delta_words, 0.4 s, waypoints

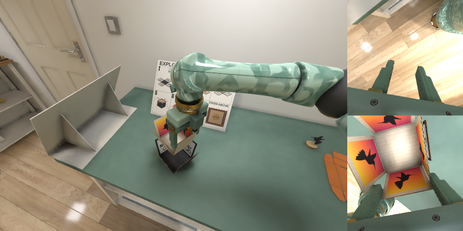R 38 337 282, 0 100 0, 78 0 62, 84. L -465 351 145, 0 100 0, 43 0 -90, 40. Base. Camera 1326, 0 66 75, 100 0 0

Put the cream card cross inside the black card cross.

R right 2 down 66 away 3 tipaway 0 close 8 L right 0 tipaway 0 B500500500
